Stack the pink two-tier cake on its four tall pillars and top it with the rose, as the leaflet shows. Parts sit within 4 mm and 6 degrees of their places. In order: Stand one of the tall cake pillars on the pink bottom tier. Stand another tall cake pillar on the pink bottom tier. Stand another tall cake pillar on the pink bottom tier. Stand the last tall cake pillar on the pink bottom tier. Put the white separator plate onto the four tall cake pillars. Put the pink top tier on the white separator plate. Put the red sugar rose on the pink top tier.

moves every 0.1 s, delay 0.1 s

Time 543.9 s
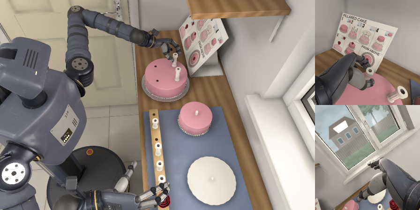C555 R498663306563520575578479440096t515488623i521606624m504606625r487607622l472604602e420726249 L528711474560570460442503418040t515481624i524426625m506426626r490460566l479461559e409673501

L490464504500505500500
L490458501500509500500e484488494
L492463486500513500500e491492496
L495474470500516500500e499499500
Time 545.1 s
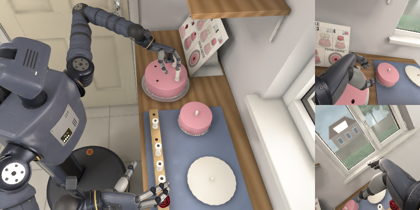C555 R498663306563520575578479440096t515488623i521606624m504606625r487607622l472604602e420726249 L521696434527570434407502464040t515481624i524426625m506426626r490460566l479461559e418670501

L496511445499518500500
L496511446499518500500
L496511446500518500500
L495511445500518500500
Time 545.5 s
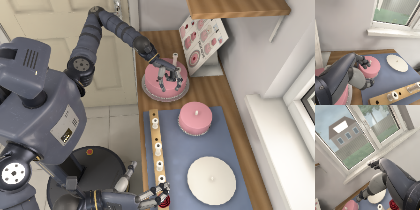C555 R498663306563520575578479440096t515488623i521606624m504606625r487607622l472604602e420726249 L519701410507569428400501490040t515481624i524426625m506426626r490460566l479461559e436675502

L495510445499518501500
L495510445499518501500
L494510446500518500500
L493510446500518500500e551521470
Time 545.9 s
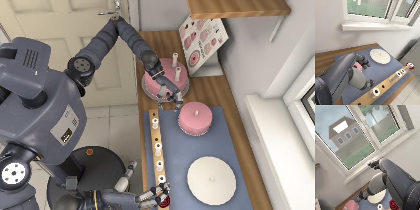C555 R498663306563521575578479440096t515488623i521606624m504606625r487607622l472604602e420726249 L516705387487569429402500517040t515481624i524426625m506426626r490460566l479461559e459684495

L493510451499518500500
L494508457499517500500
L494508466499514500500
L494508474500510500500
